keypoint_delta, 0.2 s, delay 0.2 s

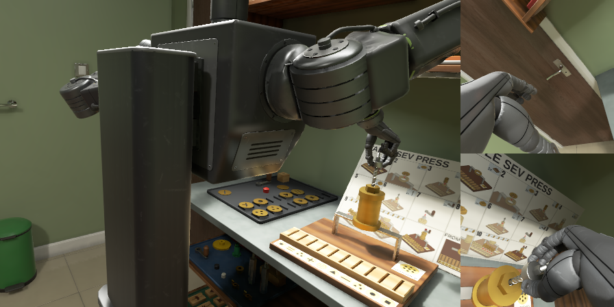R 401 197 785, -2 100 0, 99 1 14, 21, tips 13 22 104, 20 54 105, 5 56 105, -8 34 49, -18 33 44. L -184 64 1203, 16 94 30, -44 34 -83, 81, tips 13 10 103, 18 -89 104, 3 -90 105, -11 -90 102, -24 -88 86. Base. Camera 1304, 1 24 97, 100 -6 0

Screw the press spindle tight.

R500501500520500516487499484t502515496i499492497m500493498r499501499l500501499 L500500501500501500500501500 B500500500
